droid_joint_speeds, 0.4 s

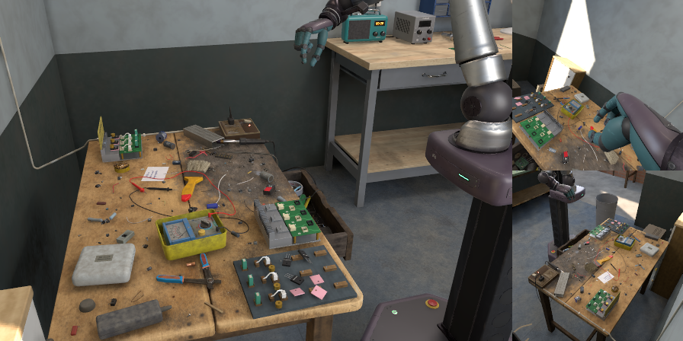R joints 75 28 8 83 56 84 -98, 387 -352 401, 29 31 -91, 88 28 38, 8, tips 15 31 125, 16 63 126, 6 44 74, -10 40 66, -21 39 60. Torso joints 692. Base. Camera 860 867 714, -22 -86 -46, -97 25 -1

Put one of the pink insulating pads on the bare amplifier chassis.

[-0.74, 0.07, -0.18, 0.26, -0.28, -0.75, 0.76, 0.92, 0.000, 0.000, 0.000, 0.000, 0.000, 0.000, 0.000, 0.000, 0.000, 0.000, 0.000, 0.000, 0.000, 0.000, 0.000, 0.000, 0.000, 0.000, 0.000]
